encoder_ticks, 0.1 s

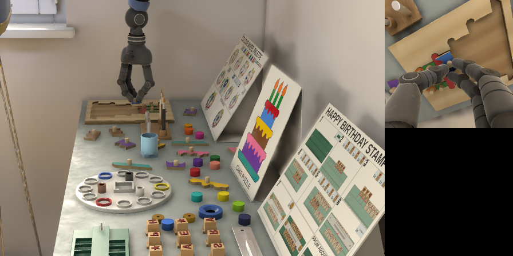R joints 81 -5 -110 93 -72 -9 43, 562 247 72, -1 -1 -100, -82 58 0, 0, tips 0 -11 176, 15 15 178, -15 8 177. Torso joints 826. Camera 293 -1866 648, 21 93 -31, 98 -21 2
2972,1988,794,3105,1232,1941,2542,0,0,-11,176,15,15,178,-15,8,177,826

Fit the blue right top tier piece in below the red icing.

2970,1986,793,3103,1236,1933,2541,0,0,-7,175,15,9,177,-15,8,177,826
